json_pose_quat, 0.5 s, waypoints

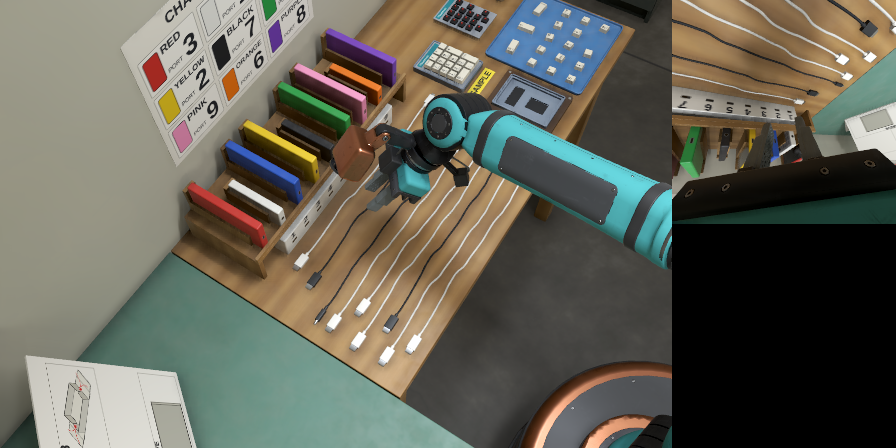R 711 -76 148, 46 36 -81, -56 82 4, 30. Camera 380 472 1199, 30 -39 -87, -86 -51 -6
{"arm": {"position": [0.711, -0.076, 0.148], "rotation": [0.288, -0.275, 0.911, 0.109], "gripper": 0.030}}

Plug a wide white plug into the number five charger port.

{"arm": {"position": [0.789, 0.034, 0.058], "rotation": [0.438, -0.410, 0.783, 0.163]}}
